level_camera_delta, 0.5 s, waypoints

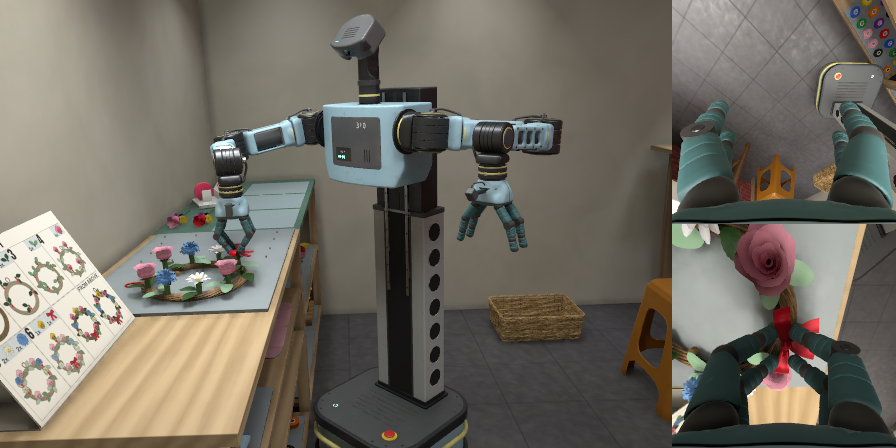R -277 406 1390, 0 100 0, 100 0 0, 9, tips 19 -13 130, 19 13 130, -19 12 130, -19 -13 129. L 324 355 1188, 0 100 0, -68 0 73, 112, tips 19 66 131, 19 -66 131, -19 -66 131, -19 66 131. Base. Camera 513, -1 25 97, 100 5 0

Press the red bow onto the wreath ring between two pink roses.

R504512509500500500491t500506497i500488495m500487494r500512495 L500500500500500500500
